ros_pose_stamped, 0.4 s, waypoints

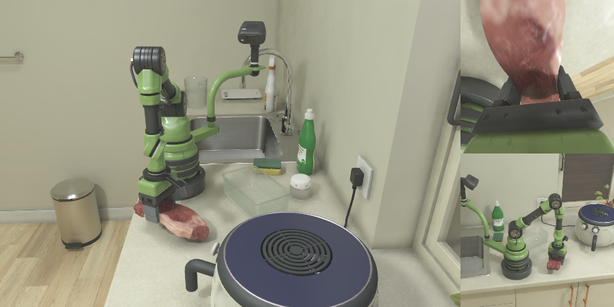R 143 -179 61, 0 0 -100, 26 -97 0, 60. Camera 832 -670 611, -61 67 -42, 74 67 0
pose: {position: {x: 0.1429, y: -0.1792, z: 0.0607}, orientation: {x: -0.991, y: -0.130, z: 0.002, w: 0.002}}
gripper: {position: 0.0602}

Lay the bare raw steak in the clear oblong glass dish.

pose: {position: {x: 0.1826, y: -0.1331, z: 0.1481}, orientation: {x: -0.999, y: -0.038, z: 0.000, w: 0.003}}
gripper: {position: 0.0560}
